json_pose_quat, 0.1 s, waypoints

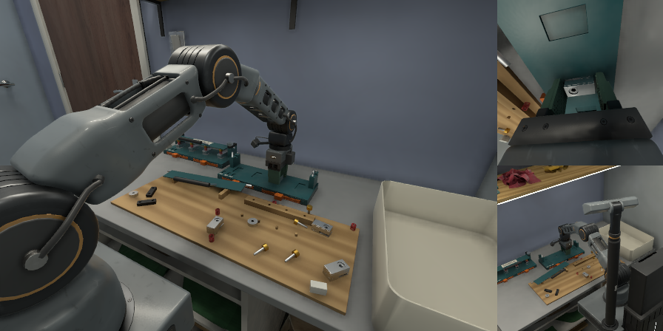R 653 -69 37, 1 0 -100, 100 -5 1, 50. Base. Camera 11 -287 377, 81 42 -41, 46 -89 1
{"arm": {"position": [0.653, -0.069, 0.037], "rotation": [0.001, 0.725, 0.689, 0.003], "gripper": 0.050}, "base": [0.000, 0.000, 0.000]}

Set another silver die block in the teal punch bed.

{"arm": {"position": [0.648, -0.071, 0.063], "rotation": [-0.002, 0.727, 0.686, 0.003]}, "base": [0.000, 0.000, -0.001]}
